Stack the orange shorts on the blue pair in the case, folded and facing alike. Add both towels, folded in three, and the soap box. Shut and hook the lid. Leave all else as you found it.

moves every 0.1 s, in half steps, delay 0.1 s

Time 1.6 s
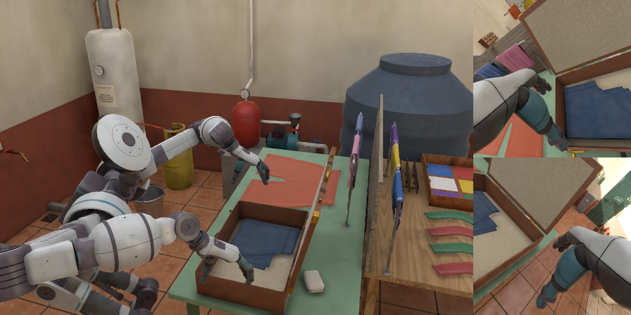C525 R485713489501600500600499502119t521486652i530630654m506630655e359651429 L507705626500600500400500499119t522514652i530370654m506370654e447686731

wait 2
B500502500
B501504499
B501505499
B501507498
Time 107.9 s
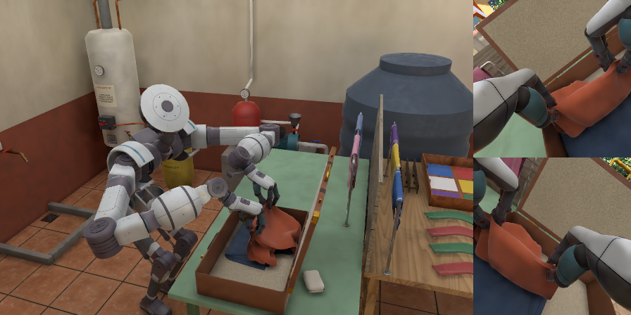C525 R512732578521598496596479482003t520537653i530562655m505561655e375707533 L527734622518598490414521546002t521459653i529436655m506437653e538701747

R472528510e472500499 L472530510
R472528510502500504500 L473530509502502504500
R472526510500498504500 L473528509
R472528510501498506500 L474526511502500504500e499508498
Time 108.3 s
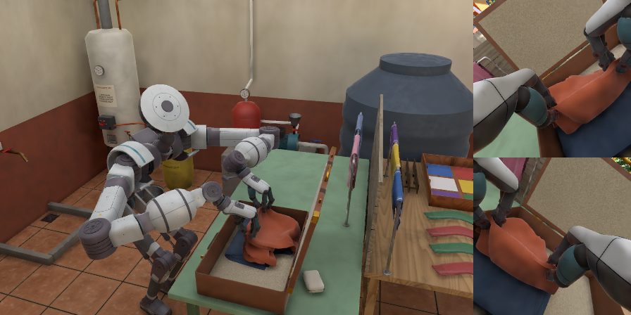C525 R507738580520598497596480482003t520537653i530562655m505561655e369708533 L521740624517598490414520547002t521459653i529436655m506437653e538704747

R472528510501500506500 L472528510505500504500e500506496
R473528509 L472526510505500504500e499510494
R473526509500500504500 L473526509503500505500e499514494
R477522508501500506500 L477522508e499512494
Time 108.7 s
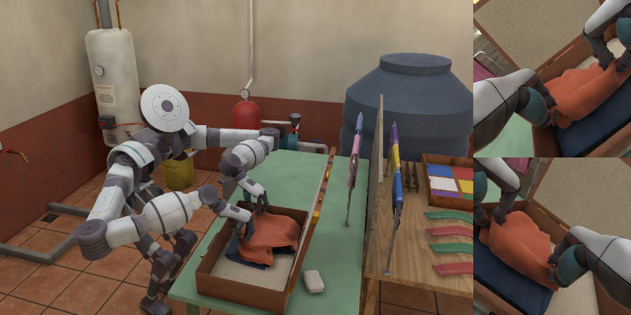C525 R501744582517599497597483482003t520537653i530562655m505561655e365709533 L515746626515599492413516547002t521459653i529436655m506437653e537707746

R483516507 L483518507502500504500e499508498
R487512505 L488512504
L493506504
hold
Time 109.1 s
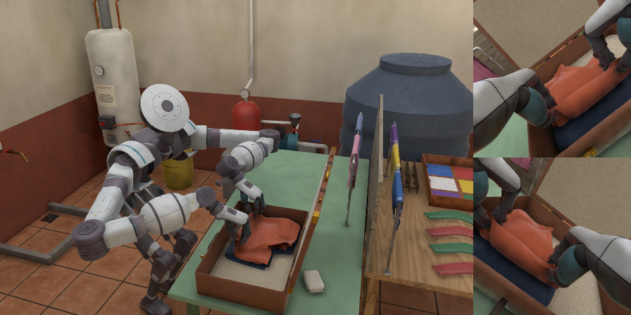C525 R497748584514599497597485482003t520537653i530562655m505561655e363709533 L512749627513599493413514547002t521459653i529436655m506437653e537709745

L500500500
R500500500501500502500
hold
hold
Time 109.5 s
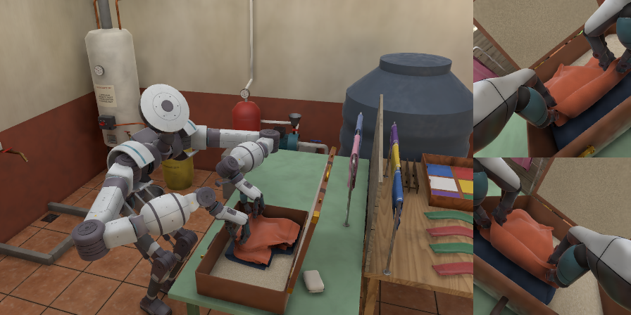C525 R497748584514599498597486482003t520537653i530562655m505561655e363709533 L512749627513599493413514547002t521459653i529436655m506437653e537709745

R497504499500500504500 L498504501503500505500
R494510501502500508500 L494510501505500509500
R490516503503500514500 L489516501506500512500
R486520503503500519500 L485522501508500516500
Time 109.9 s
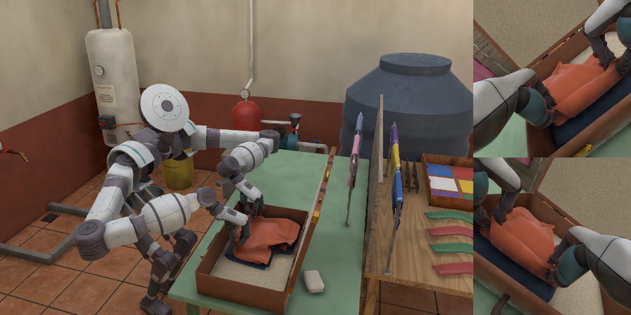C525 R496749584510600498598490482003t520537653i530562655m505561655e363709533 L510751628509600495412510547002t521459653i529436655m506437653e537710745

R483522502504500521500 L483524502510500520500
R485522501504500521500 L485522501510500520500
R488518502502500517500 L487518500507500514500
R489514501502498512500 L491514500506500511500
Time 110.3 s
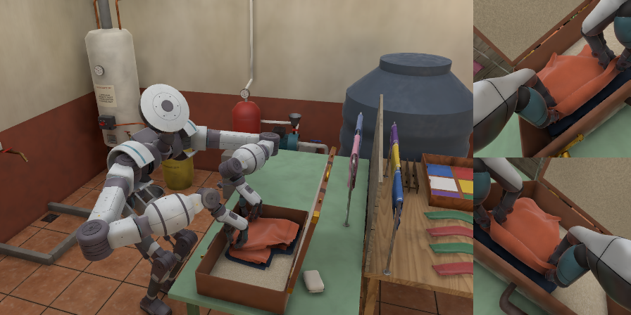C525 R492754584496600501598504482003t520537653i530562655m505561655e366709533 L507755628496600502412495547002t521459653i529437655m506437653e537712743

R494508501
L498502501
hold
hold
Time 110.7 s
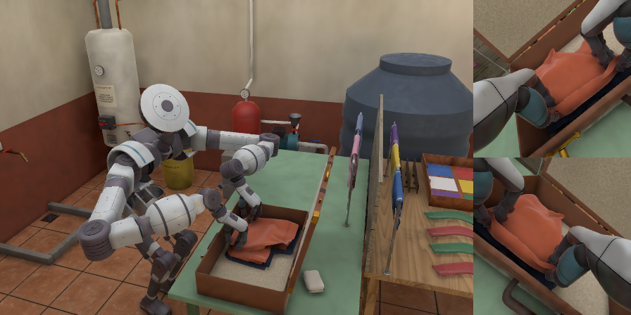C525 R491755585492600501598508483003t520537653i530562655m505561655e368710533 L506756628492600504412492547002t521459653i529437655m506437653e537714743

Rt505533489 Lt504467488
Rt504525493i499488495m502497497 Lt502476492i500514494m500502498
Rt502509498i500506500m501512500 Lt501494497i501493500m500490500
Rt502498500i500517501m501519500 Lt500506500i501484500m500487500
Rt501495500i500518500m500518500 Lt500509500i501482500m500484501
Rt501493501i500518499m500513500 Lt500511501i501484498m500487501
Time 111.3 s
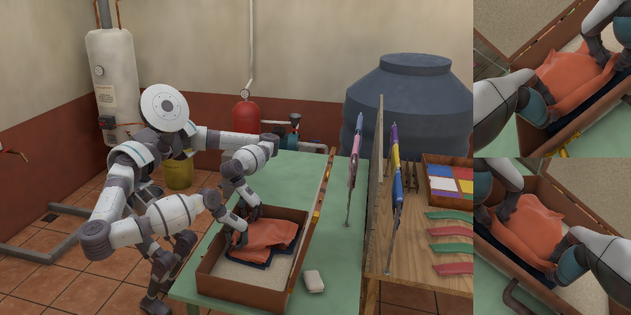C525 R491755585492600501598508483011t520540653i530570656m506571654e368710533 L505757628492600504412492547008t521458652i529430655m506429653e537714743

Rt500495500i500508499m500505500 Li500494499m500493501
Rt500499500m500501500 Lt500501500
Ri500499499m500499500 Li500502501
hold
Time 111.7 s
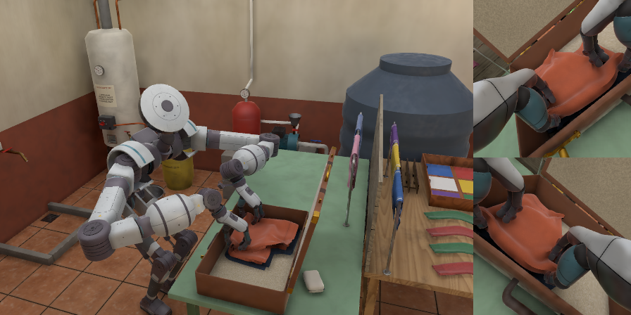C525 R491755585492600502598508483030t521533653i530584654m506583654e368710533 L505757628492600504412491547031t521468653i530417654m506417655e537714743

Ri500499500 Lt500499500
Rt500502500i500502501
Rt500505499i500499500m500499500
Rt501509498i500497499m500497499 L500498500
R500490500 L498490501e502486499
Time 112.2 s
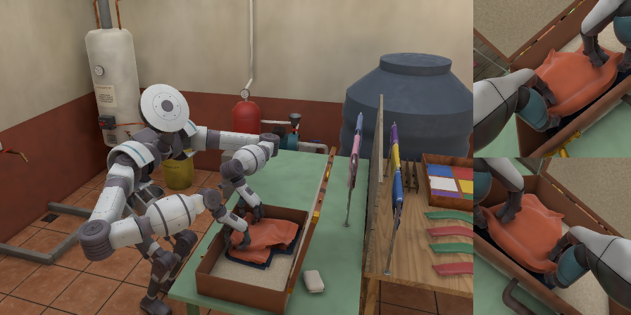C525 R491755585492600502598508483026t521536653i530584654m506582654e368710533 L506757628492600504412491547029t522467653i530418655m506417655e537714743

R498478501t500504499 L498478501499500498500
R498464501499502498500t500499500i500500501 L498464501
R498454501498502496500i500501501m500501501 L498454501498500496500
R498446501499500494500t500497501e496478500 L497446499497500495500
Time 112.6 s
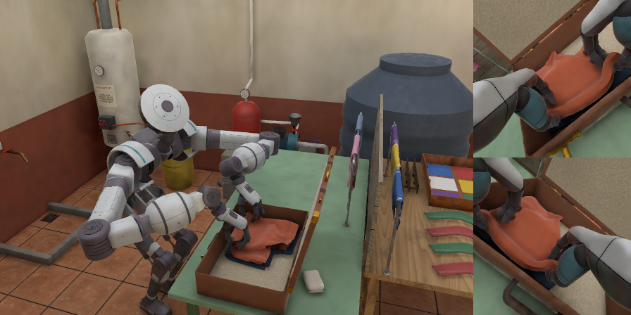C525 R491751585492600501598508482019t522541652i530581654m506580653e368709533 L505753629493600503412492547029t522467653i530418655m506417655e537711742

R497442499499498494500t499494502m500502501e493476499 L498442501497500495500
R497442499499500494500m500502500e496476500 L501442506497500495500
R499442498499500494500 L505444509497500495500
R501442497499500494500t500498500 L510444515497500495500
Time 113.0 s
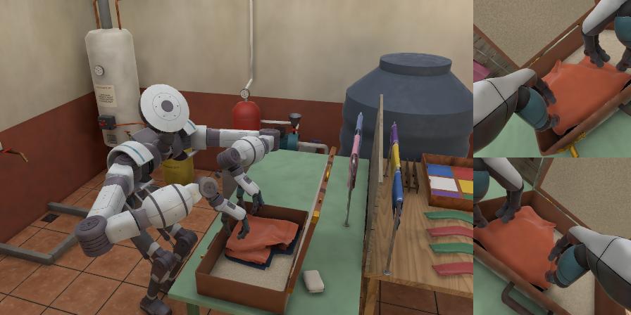C525 R490738585497600500598503482027t521535654i530582654m506582654e366703533 L505739629498600501412498547029t522467653i530418655m506417655e537703742

R502444495499500494500 L515446519499500494500
R502446495499500494500 L519446524497500495500e500466531
R503446494499500494500 L523448526497500495500
R503448494499500494500 L527448531496500493500
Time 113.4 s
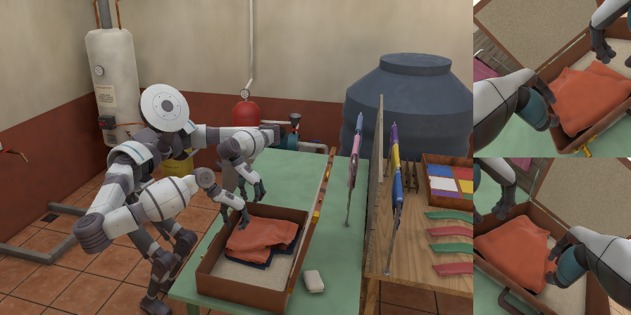C525 R491726584502600500598498482028t521533653i530582654m506582654e366700533 L509728633502600499412502547029t522467653i530418655m506417655e537697748

R505450493499500494500 L529452534496500493500
R504454491499500494500 L530456536497500495500
R504460491499500494500 L528460533498500496500
R503468492e498484501 L523472526498500496500
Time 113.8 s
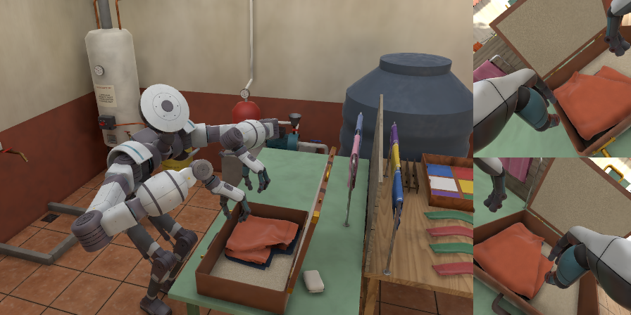C525 R492717582506600499598494482028t521533653i530582654m506582654e366699533 L514719639506600497412507547029t522467653i530418655m506417655e537694755

R503478494499500498500 L517482520
R503488496499500498500 L510490511
hold
hold
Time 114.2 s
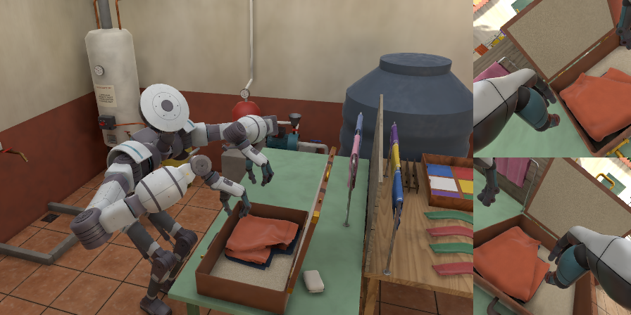C525 R492712581509600498598491482028t521533653i530582654m506582654e365697533 L518715644507600496412509547029t521467653i530418655m506417655e536693761

L500500500
hold
hold
L501500502
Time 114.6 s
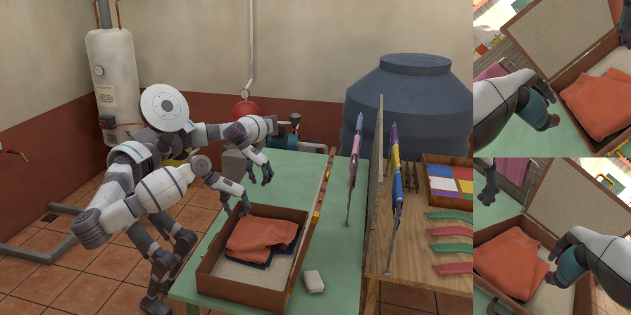C525 R492712581509600498598491482028t521533653i530582654m506582654e365697533 L518715644507600496412508547029t521467653i530418655m506417655e536692761

R501500502
L501500502
hold
hold
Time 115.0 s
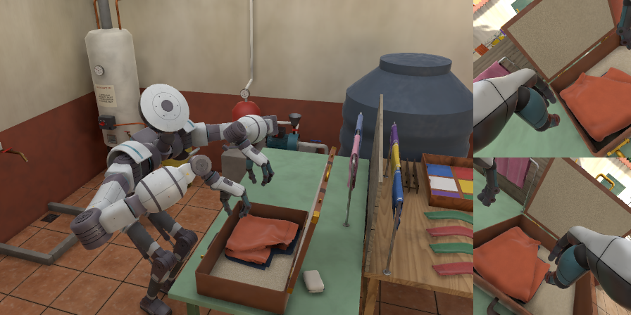C525 R492712581509600498598491482028t521533653i530582654m506582654e366697533 L518715644507600496412508547029t521467653i530418655m506417655e536693762

hold
R500498500 L500496500
R500490500e506508499 L500488500e500508491
R498478501e510508502 L500478500499500498500e500512487
R498468501e511500503 L500468500e499508485
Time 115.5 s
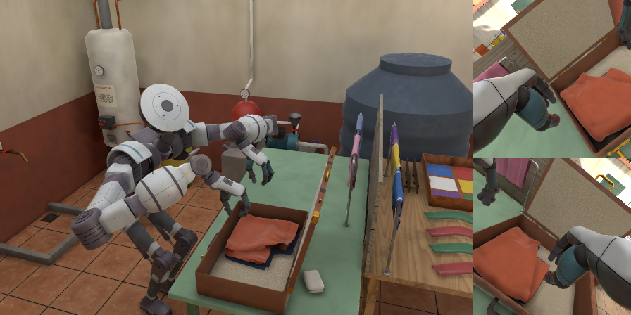C525 R492711581509600498598491482028t521533653i530582654m506582654e366697533 L518713644507600496412509547029t521467653i530418655m506417655e536693761

R500456500e513492504 L498458501e498498483
R500454500e515490503 L498454501e497494481
R500460500e511488503 L500462500e495490487
R500462500e509482504 L500462500e494484489
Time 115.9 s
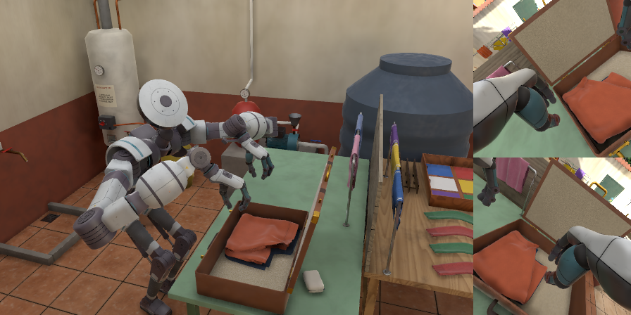C525 R492702581509600499598491482028t521533653i530582654m506582654e369695534 L518704644508600495412509547029t521467653i530418655m506417655e536693758

R501460502499500498500e507478505 L500462500e494480489
R500462500e505476506 L500462500e494480489
R500460500e505474504 L500460500e494476492
R500458500e507470505 L500456500e494472492
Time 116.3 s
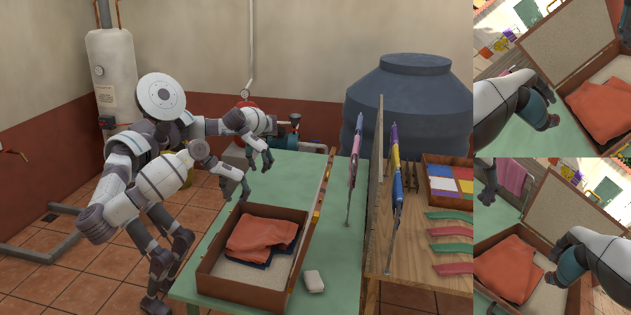C525 R492694582510600498598490482028t521533653i530582654m506582654e370692534 L518697644508600495412509547029t521467653i530418655m506417655e535690756

R501458502e507470505 L500458500e495472494
R500458500e507470505 L500458500e494474492
R500454500e507468505 L500454500e494470492
R500456500e505466504 L500456500e495470494
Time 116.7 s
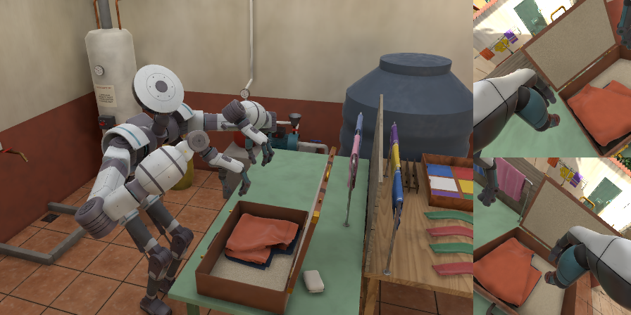C525 R492684582510600498598490482028t521533653i530582654m506582654e372684536 L518687644508600495412509547029t521467653i530418655m506417655e533683755

R500460500e506470503 L500460500e495472494
R500464500e505474504 L500466500e495476494
R500464500e505472504 L500464500e493474495
R500462500e503470505 L500462500e494472497
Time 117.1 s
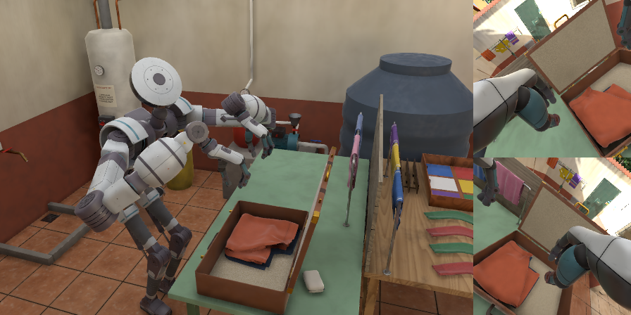C525 R492677582510600498598490482028t521533653i530582654m506582654e372680536 L518679644508600495412509547029t521467653i530418655m506417655e533679754

R500464500e503470505 L500464500e492472497
R500458500e504468507 L500460500501500497500e491470496
R500454500e502464508 L500456500e489468497
R500452500e502462508 L498450501e488466495
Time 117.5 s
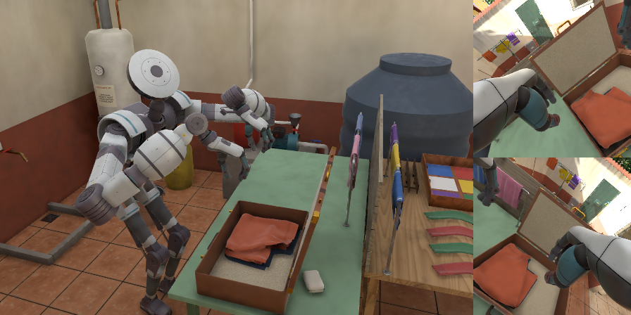C525 R492669582510600498598490482028t521533653i530582654m506582654e373673537 L518671644509600495412510547029t521467653i530418655m506417655e531673753

R500458500e502464508 L498456501e487470498
R500460500e503470510 L500462500e487476496
R500468500e501472511 L502470499501500502500e485480497
R502478499e497476511 L502478499e482486500
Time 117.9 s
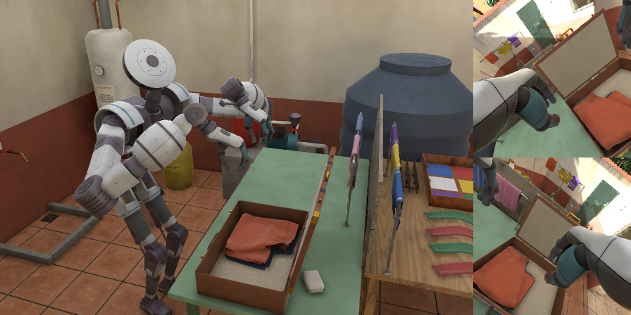C525 R492659581510600498598490482028t521533653i530582654m506582654e373666539 L518662644509599496413510547029t521467653i530418655m506417655e528666753

R502494499499500503500e501492511 L502490499e485502497
R502502499e505506506 L502502499e490514494
L502508499
R502498499 L502500499500500500500
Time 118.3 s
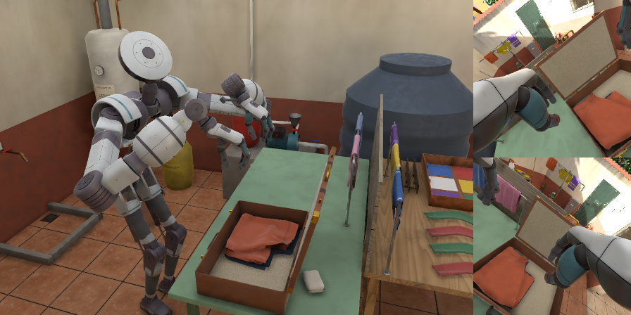C525 R492657582508600498598491482028t521533653i530582654m506582654e373664541 L518660644508600496412509548029t521467653i530418655m506417655e525666752

hold
hold
L498496501
B500503501
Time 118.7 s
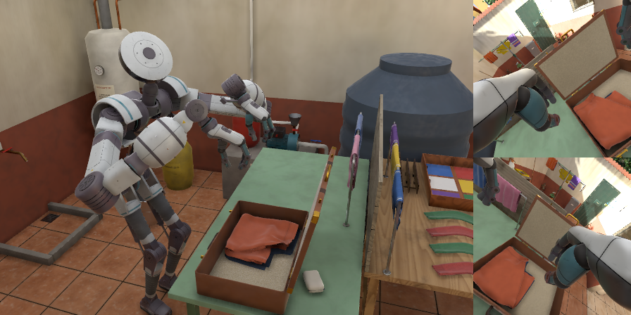C525 R492657581508600498598491482028t521533653i530582654m506582654e374664541 L519660644508600496412509548029t521467653i530418655m506417655e526667752

B501507502
B502511503
B504515505
B504519507
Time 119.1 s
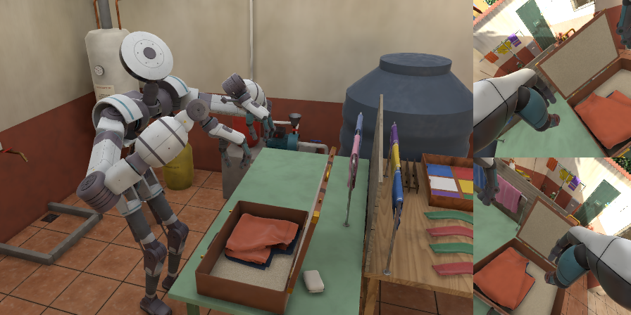C525 R494657583509600498598491483028t521533653i530582654m506582654e376664543 L520660646508600496412509547029t521467653i530418655m506417655e527667754

B505522507
B505525508
B506529509
B506532510
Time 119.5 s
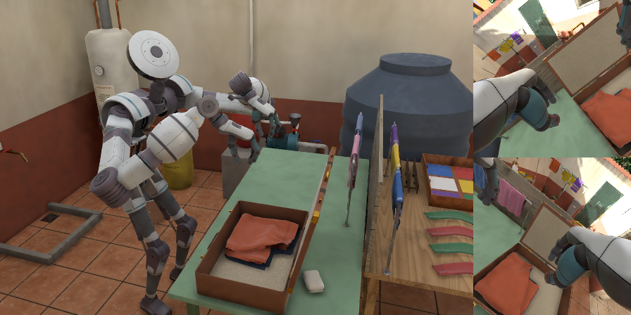C525 R504657595509600499599491485028t521533653i530582654m506582654e389664553 L529660658508600496411509545029t521467653i530418655m506417655e534667768

B507534511
B508536512
B508538513
B508539513
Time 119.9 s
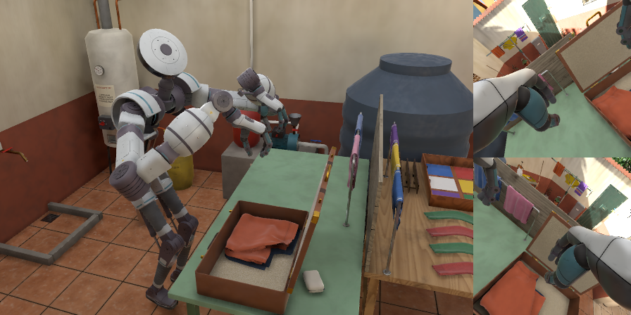C525 R518657611509600499599491488028t521533653i530582654m506582654e404664565 L540660675508600496410509542029t521467653i530418655m506417655e541667785

B508540513
B508540513
B508540513
B508540513
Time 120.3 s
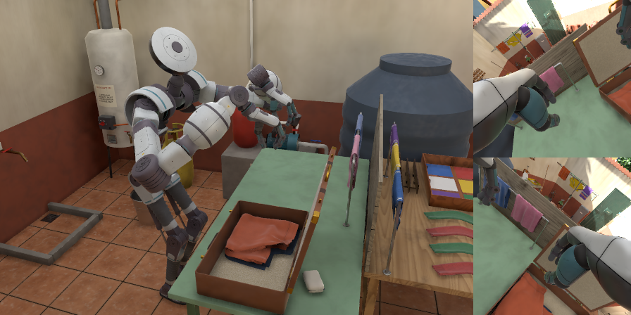C525 R531657627509600499599491492028t521533653i530582654m506582654e416664576 L551660692508600497408509539029t521467653i530418655m506417655e547667800

B508539512
B508537512
B507535512
B507534511
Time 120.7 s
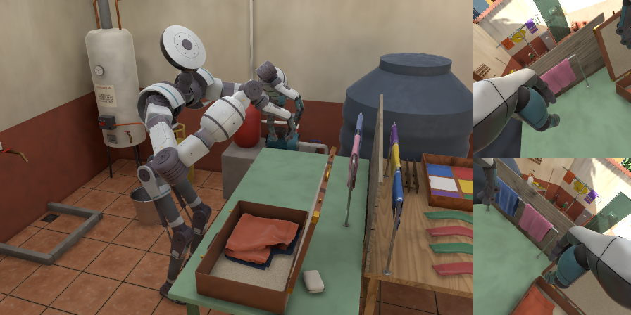C525 R546657648509600499600491496028t521533653i530582654m506582654e435664594 L563660713508600497407509535029t521467653i530418655m506417655e556667823

B506531510
B506528509
B505525508
B505522507
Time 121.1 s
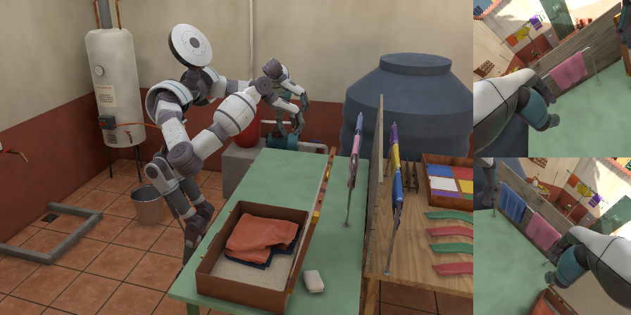C525 R555657661509600499600491498028t521533653i530582654m506582654e444664602 L571660727508600497406509533029t521467653i530418655m506417655e560667835

B504518506
B503514505
B502510503
B501505501
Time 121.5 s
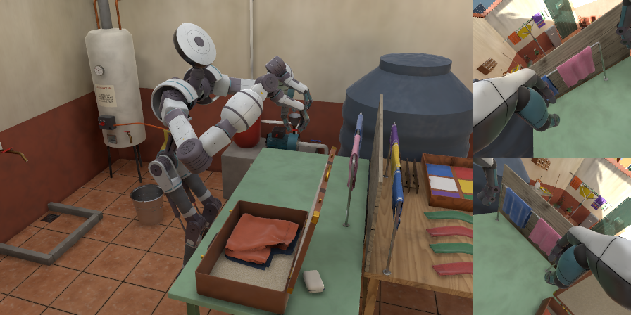C525 R562657671509600500600491500028t521533653i530582654m506582654e452664611 L576660738508600497405509531029t521467653i530418655m506417655e563667845

hold
hold
hold
hold
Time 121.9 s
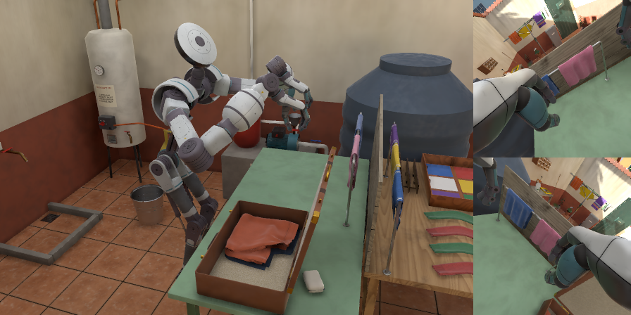C525 R562657672509600500600491500028t521533653i530582654m506582654e452664611 L576660738509600497405509531029t521467653i530418655m506417655e564667845

hold
R503502501496496500500t500499500i500501500m500501500 L504504503504504498500t500501500i500499500m500499500e500490509
R503506496492492497500t500496500i500505500m500504500 L504506500506510495500t500505500i500495500m500496500e500476518
R503508494487486496500t500494500i500506500m500506500 L506510499511514492500t500506500i500494500m500495500e500462527
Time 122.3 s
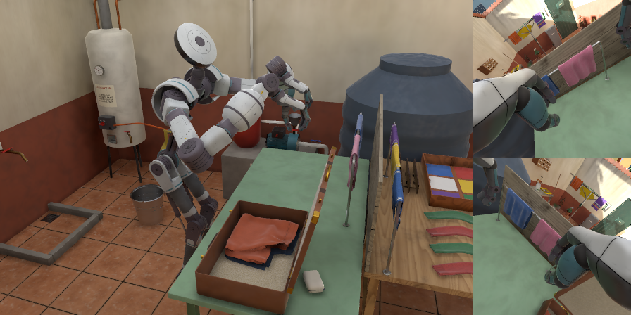C525 R562657672509600499600491501029t521533653i530582654m506583654e452664611 L576660738509600498406509532029t521467653i530418655m506417655e564666846

R503510492481482494500 L509514500515518490500e499454532
R504512491478480493500 L513516502518522486500m500498500e498450535
R504516491476478492500 L514520502519526485500e497466529
R505518493474476493500 L514522502519526485500
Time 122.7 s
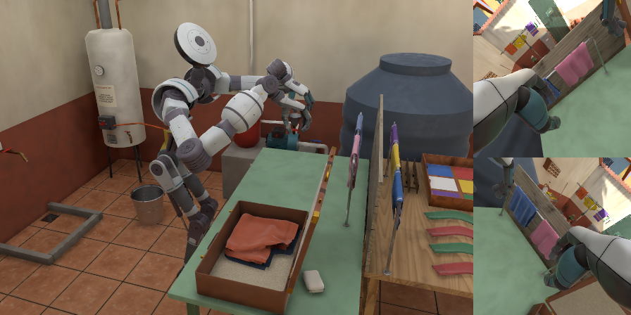C525 R563660669514598486598488516040t521528653i530588654m506588654e450665610 L579663739519598509413512547040t521472653i530412655m506412655e563656853

R505514493474476493500 L513518500519526485500
R506518490474478493500 L513522502522526486500
R506518490474478493500 L513520502522524486500
R504518491474478493500 L512520501521524484500
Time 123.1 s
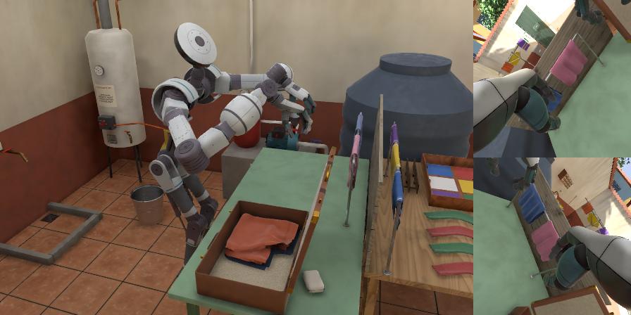C525 R565663667521594472594488533040t521527653i530588654m506589654e448665610 L582667739530594518423512562040t521472653i530412655m506412655e563654855

R505518493474478493500 L512522498523524484500
R505516493474478493500 L513522500523524484500
R507518492474478493500 L512522498523522484500
R506520490471478492500 L511522499524522485500
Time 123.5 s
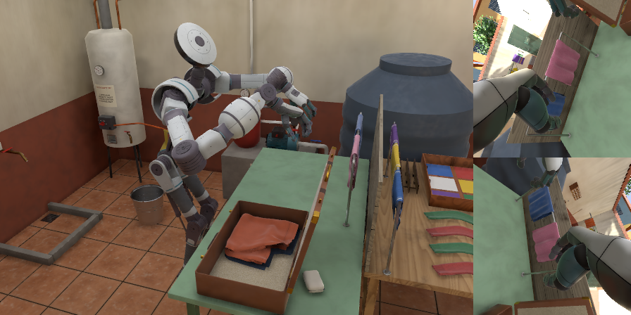C525 R566666665531586459587492549040t521527653i530588654m506589654e445666609 L585671740544586526436509576040t521472653i530412655m506412655e563653856

R505520493471480492500 L511522499524522485500
R505520493472480494500 L511522499523522484500
R506522495472480494500 L510524497523522484500
R506522495470482495500 L512524496525520483500e501506497
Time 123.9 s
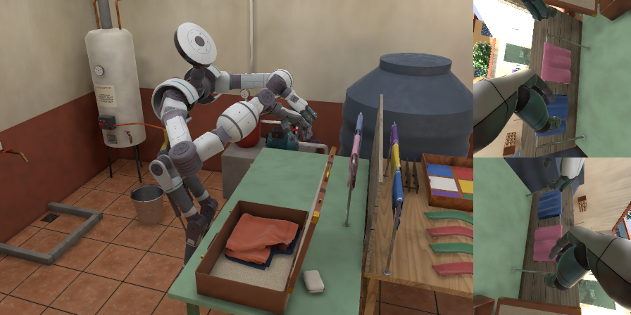C525 R568669663542574448578499562040t521527653i530588654m506589654e442666608 L588675740558575532450501587040t521472653i530412655m506412655e563653856

R506522495469482493500 L512524496526520484500
R506522495469482493500 L511524494526520484500
R506522495470482495500 L511522494525520483500
R506524495470482495500 L510522493525520483500
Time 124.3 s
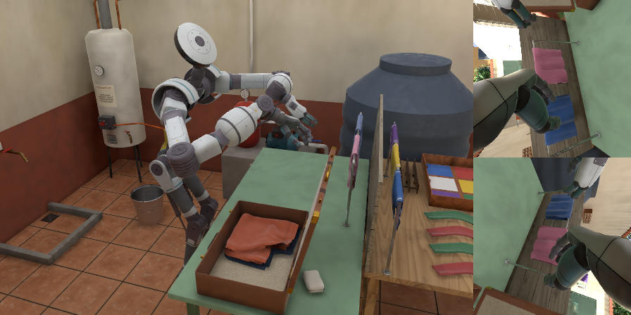C525 R570674661554558438569513571040t521527653i530588654m506589654e439668608 L592680739573559535464489593040t521472653i530412655m506412655e563653855

R507524496469482493500 L510524493526520484500
R507524496469482493500 L510524493526518484500
R509524495470484495500 L510524493527518482500
R509526495469484496500 L509524491527518482500e504488491
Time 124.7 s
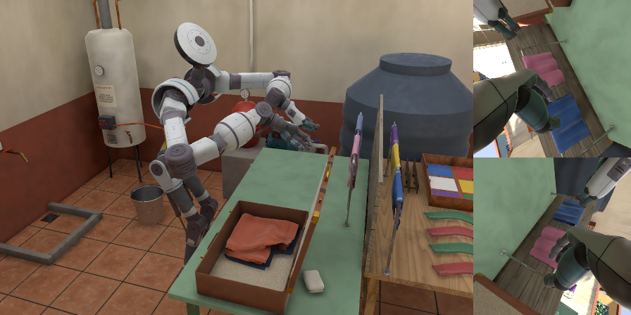C525 R572677660563543435561525575040t521527653i530588654m506589654e437669608 L594684738583545534474477594040t521472653i530412655m506412655e563652854

R510526497468484494500e493502499 L509526491527518483500
R508526498468486494500 L511524490527516483500
R508524498468486494500 L510522488527516482500
R509530500469486496500 L508526489527516482500
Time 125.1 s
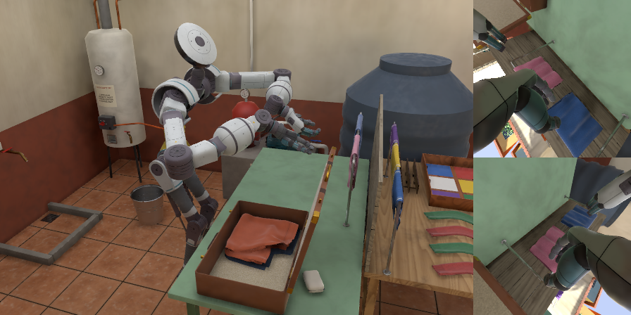C525 R574682659571525434555540574040t521527653i530588654m506589654e435670608 L596688735591527530481461590040t521472653i530412655m506412655e564650852

R511528499469486496500 L509524486527516483500
R511528499469486496500 L509524486527516483500
R511528499466486495500 L509524486527514483500
R509528500466488495500 L509526486528514481500e505490475
